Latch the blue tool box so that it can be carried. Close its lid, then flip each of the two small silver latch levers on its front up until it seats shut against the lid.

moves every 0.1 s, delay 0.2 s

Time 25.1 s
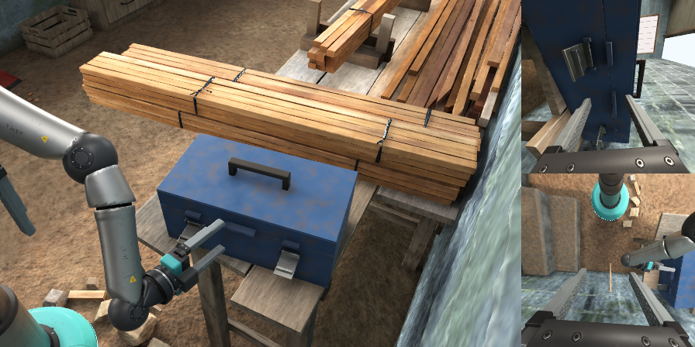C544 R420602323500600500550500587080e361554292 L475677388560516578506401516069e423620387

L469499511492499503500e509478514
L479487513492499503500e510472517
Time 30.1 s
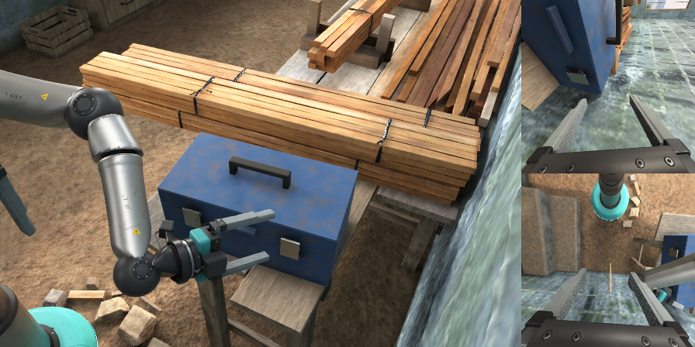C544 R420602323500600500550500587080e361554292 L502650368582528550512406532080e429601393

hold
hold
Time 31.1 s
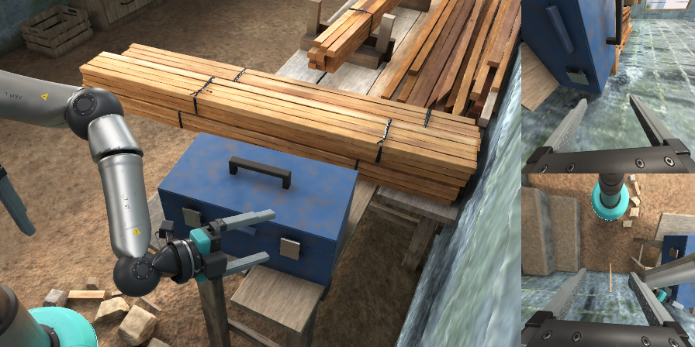C544 R420602323500600500550500587080e361554292 L502650368582528550512406532080e429601393

hold
hold
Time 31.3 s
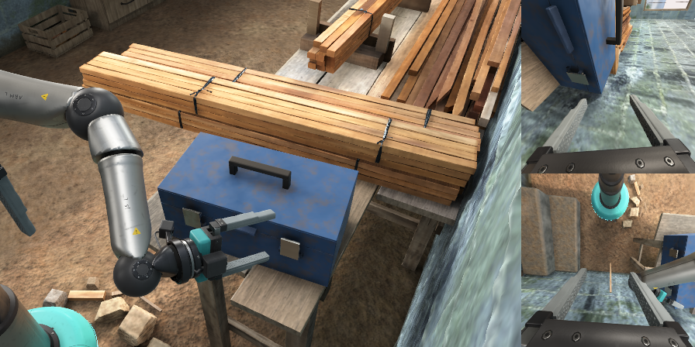C544 R420602323500600500550500587080e361554292 L502650368582528550512406532080e429601393

hold
hold
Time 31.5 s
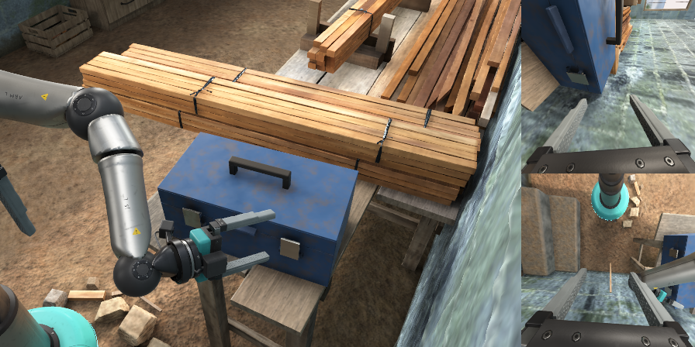C544 R420602323500600500550500587080e361554292 L502650368582528550512406532080e429601393

hold
hold
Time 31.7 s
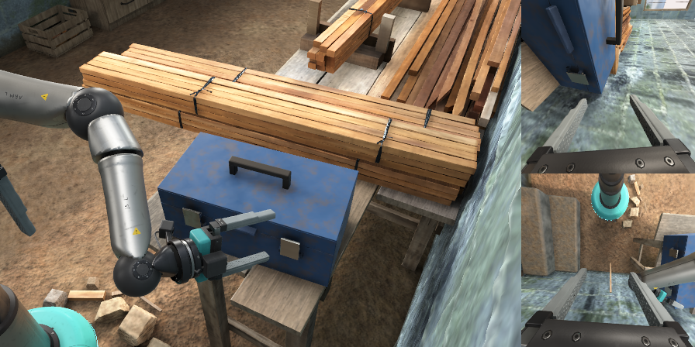C544 R420602323500600500550500587080e361554292 L502650368582528550512406532080e429601393

hold
hold
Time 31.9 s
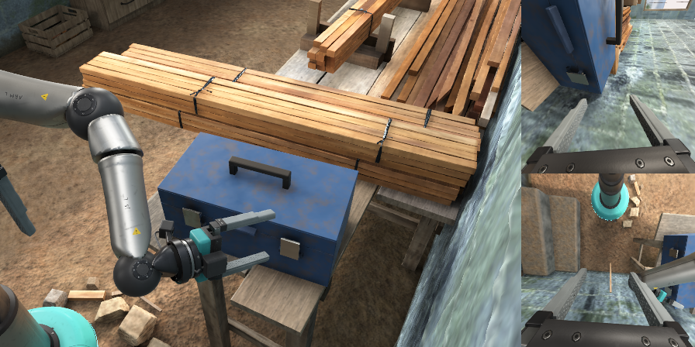C544 R420602323500600500550500587080e361554292 L502650368582528550512406532080e429601393

hold
hold
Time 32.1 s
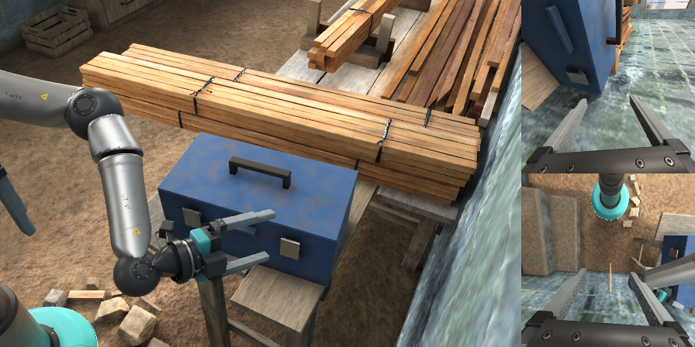C544 R420602323500600500550500587080e361554292 L502650368582528550512406532080e429601393

hold
hold
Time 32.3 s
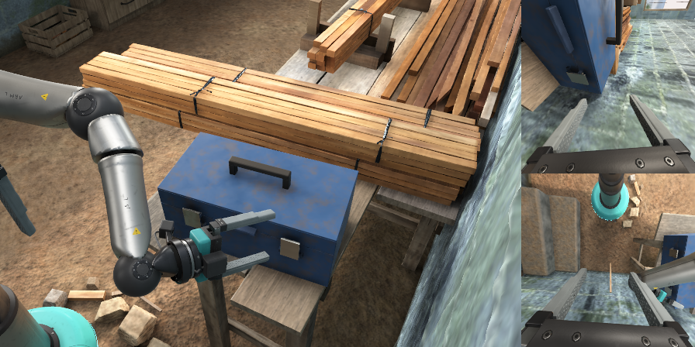C544 R420602323500600500550500587080e361554292 L502650368582528550512406532080e429601393

hold
hold
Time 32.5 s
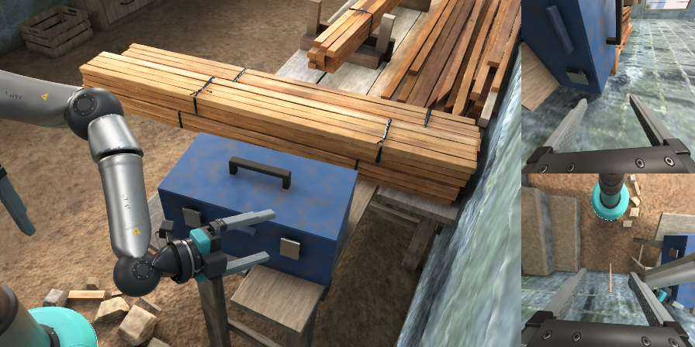C544 R420602323500600500550500587080e361554292 L502650368582528550512406532080e429601393

hold
hold
